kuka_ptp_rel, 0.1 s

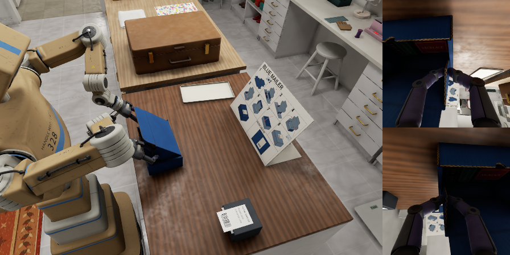R joints 108 6 -116 121 -72 -38 114, 438 -101 981, 66 10 -75, -5 100 8, 0, tips 0 -9 145, 0 5 146. L joints 106 10 -115 122 -72 -39 109, 440 110 980, 65 -11 -75, 8 99 -8, 0, tips 0 9 145, 0 -6 146. Torso joints 537. Base. Camera 364 -750 1865, 22 63 -75, 94 -33 1

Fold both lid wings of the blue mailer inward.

R: PTP_REL {A1 0.54, A2 -0.80, A3 -1.11, A4 0.26, A5 0.55, A6 -0.24, A7 0.96}
L: PTP_REL {A1 -0.07, A2 -0.30, A3 -0.35, A4 0.14, A5 -0.16, A6 -0.46, A7 0.69}
